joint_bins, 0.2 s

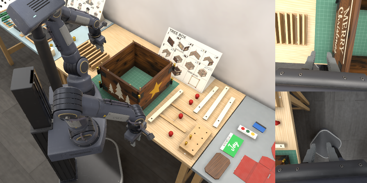R joints -9 1 -15 129 -26 51 58, 302 -274 234, 0 0 -100, -75 -67 0, 30. L joints 50 -17 1 131 -16 44 -5, 208 417 253, 11 8 -99, 58 -81 0, 31. Torso joints 586. Base. Camera 182 -854 1313, 14 63 -77, 98 -20 1

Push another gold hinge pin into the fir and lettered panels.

128 128 128 128 128 128 128 69 116 140 157 121 120 128 151 72 128 128 128 128
